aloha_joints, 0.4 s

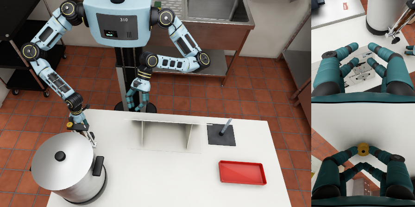R joints 57 46 -97 93 49 -62 3, 455 -233 901, 18 -10 -98, 51 86 0, 17, tips 18 -16 130, 19 17 131, -19 4 126, -19 -5 126. L joints 37 47 -43 135 -146 83 -47, 485 118 1200, 67 -24 -71, -34 -94 0, 17, tips 19 17 131, 19 -17 131, -19 -17 131, -19 17 131. Torso joints 900. Base. Camera 1004 223 1984, -57 -1 -82, -6 100 3
[0.639, 0.815, -0.744, 2.360, -2.544, 1.442, -0.814, 0.16, 0.019, 0.017, 0.131, 0.019, -0.017, 0.131, -0.019, -0.017, 0.131, -0.019, 0.017, 0.131, 0.997, 0.800, -1.695, 1.629, 0.857, -1.082, 0.049, 0.15, 0.018, -0.016, 0.130, 0.019, 0.017, 0.131, -0.019, 0.004, 0.126, -0.019, -0.005, 0.126, 0.900, 0.000, 0.000, 0.000]

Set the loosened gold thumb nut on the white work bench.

[0.639, 0.815, -0.744, 2.361, -2.544, 1.442, -0.813, 0.16, 0.019, 0.017, 0.131, 0.019, -0.017, 0.131, -0.019, -0.017, 0.131, -0.019, 0.017, 0.131, 0.999, 0.793, -1.694, 1.624, 0.858, -1.085, 0.050, 0.02, 0.018, 0.014, 0.113, 0.019, -0.029, 0.093, -0.019, -0.026, 0.101, -0.019, 0.025, 0.101, 0.900, 0.000, 0.000, 0.000]
